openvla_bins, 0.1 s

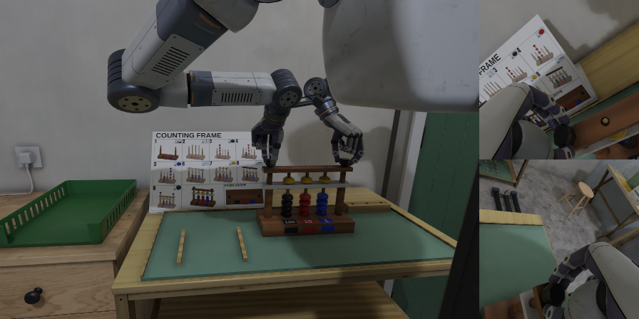R 316 -1 776, -2 97 25, 79 17 -59, 24, tips 15 26 125, 24 65 126, 6 65 126, -10 40 66, -21 39 59. L 90 0 749, -2 97 25, 21 25 -94, 25, tips 15 -25 125, 24 -64 126, 6 -65 126, -10 -40 66, -21 -39 59. Base. Camera 411, 2 -97 -25

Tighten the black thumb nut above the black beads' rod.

128 128 128 127 167 138 19 129 133 126 127 126 127 127 125 127 128 128 128 128 128 128 128 128 128 127 167 139 20 129 123 126 128 130 127 128 131 127 128 128 126 129 129 126 128 128 128
